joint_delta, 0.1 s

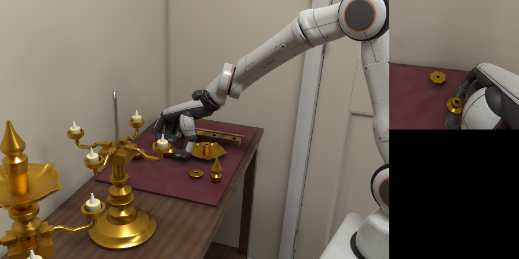R joints 11 18 111 48 26 -50, 688 1 757, 4 34 -94, 99 -12 0, 18, tips 24 38 155, 24 93 156, 9 61 92, -14 58 82, -31 58 75. Torso joints 306. Base. Camera -2 868 1345, 52 -75 -42, -82 -58 2

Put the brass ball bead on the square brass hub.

R500499498495501505485t501511497i501489496m500502498r499502498l500501498 B500500500
